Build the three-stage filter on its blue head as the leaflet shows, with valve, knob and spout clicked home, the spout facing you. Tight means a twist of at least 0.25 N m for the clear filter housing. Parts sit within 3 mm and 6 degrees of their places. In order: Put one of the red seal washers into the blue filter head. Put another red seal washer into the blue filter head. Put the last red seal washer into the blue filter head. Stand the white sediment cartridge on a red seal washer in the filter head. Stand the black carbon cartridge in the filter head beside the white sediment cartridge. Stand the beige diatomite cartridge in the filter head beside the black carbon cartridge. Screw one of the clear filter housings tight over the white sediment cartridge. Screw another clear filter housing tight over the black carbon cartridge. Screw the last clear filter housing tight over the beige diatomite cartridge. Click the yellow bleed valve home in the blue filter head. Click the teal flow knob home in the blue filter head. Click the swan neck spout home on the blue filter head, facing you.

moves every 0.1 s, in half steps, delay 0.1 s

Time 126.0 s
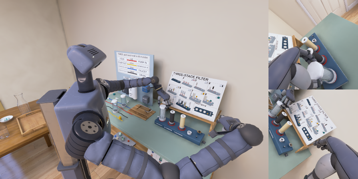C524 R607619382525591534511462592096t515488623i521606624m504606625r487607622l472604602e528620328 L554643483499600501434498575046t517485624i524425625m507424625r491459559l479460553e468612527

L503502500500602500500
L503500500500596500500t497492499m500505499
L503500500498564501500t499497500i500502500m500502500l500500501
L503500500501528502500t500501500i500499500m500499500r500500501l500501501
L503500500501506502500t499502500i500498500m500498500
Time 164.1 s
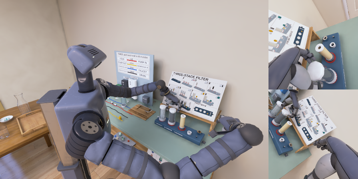C524 R607619382525591534511462592096t515488623i521606624m504606625r487607622l472604602e528620328 L570642469499600500401499513060t515491624i524416625m506416625r490460566l478460558e483624512

L502500499500402500500t500495500i500505500m500505500
L502500499500408500500t500495500i500505500m500505500
L500500500501442502500t500496500i500505500m500505500
Lt500498500i500501500m500501500
L498500501501502502500t501487499i499506500m500505499r500500498l500500498
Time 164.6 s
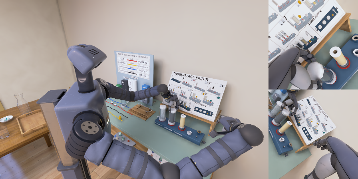C524 R607619382525591534511462592096t515488623i521606624m504606625r487607622l472604602e528620328 L570642469500600499416500446050t515487625i524422625m506422625r490460566l478460560e491628502

L498500501501512502500t502474495i499511498m500511497r500500497
L500500500501544502500t503465491i498516497m499516495l501500497
L501502502500580500500r500500497
L501502502500598500500t502464489i499518496m499518494r500500497l501499498
L500500503500602500500t501466490m500517495l501500498
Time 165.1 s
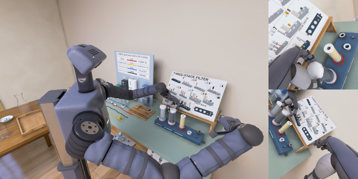C524 R607619382525591534511462592096t515488623i521606624m504606625r487607622l472604602e528620328 L570642469499600500401499484045t516484624i523424625m506423625r490460562l479460557e487627507

L501500502497602500500t500470492i499516497m500515496r500500497l500500498
L503500503497602500500t499476494i499512498m500513497l500500498
L501500502499602498500t498481496i499509498m500509498r500499497l500500498
L501502502499602498500t498486498i499507499m500507499r500499497l500499498
L503502503500602500500t497489498i499505499m501505499l500499498
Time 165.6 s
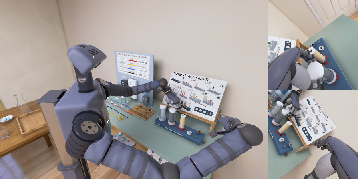C524 R607619382525591534511462592096t515488623i521606624m504606625r487607622l472604602e528620328 L570642469500600501427499569046t516485624i524424625m506423625r490460559l479460553e484622513

L504500502500602500500t497490499i499505500r500499498l500499498
L504500502500602500500t497485498i499507500m500507499
L503500500498596501500t498486498i499507499
L503500500498564501500t499495500i500502500m500502500r500500501l500500501
L503500500500528500500t500501500i500499500m500499500
